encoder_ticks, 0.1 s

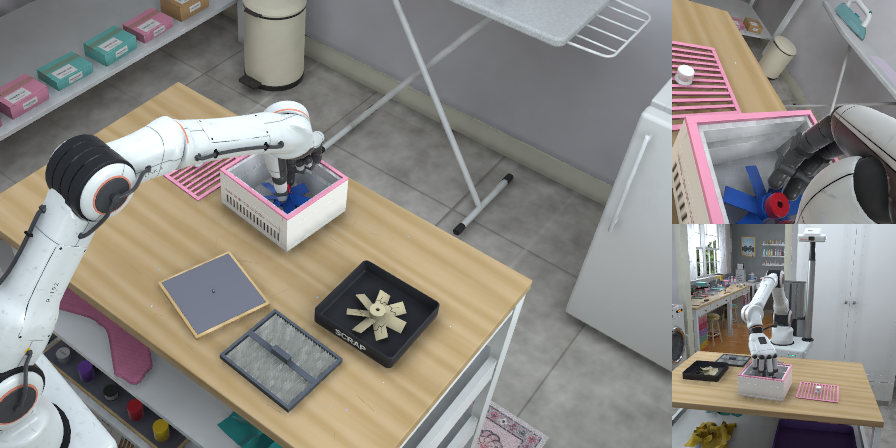R joints -3 33 81 22 48 -75, 758 140 67, 1 -2 -100, 72 70 -1, 30, tips 21 40 177, 34 92 178, 9 92 178, -14 58 94, -30 55 84. Torso joints 450. Base. Camera -117 -863 1318, 50 49 -71, 73 -68 6
2009,2420,2972,2295,2598,1196,30,21,40,177,34,92,178,9,92,178,-14,58,94,-30,55,84,450,0,0,2048

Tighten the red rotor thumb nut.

2033,2494,2853,2278,2799,946,30,21,40,177,34,92,178,9,92,178,-14,58,94,-30,55,84,450,0,0,2048
